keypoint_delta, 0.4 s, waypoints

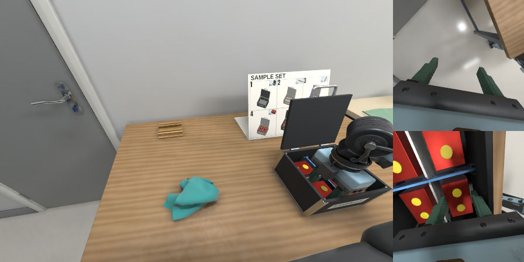R 379 415 208, 1 100 -7, 16 -7 -98, 53. L -468 302 115, 0 100 0, 78 0 -62, 85. Base. Head -11 41. Camera 481, 0 66 76, 100 0 0

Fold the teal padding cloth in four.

R484434497499499505503503506 L500500500 B500500500 E501500
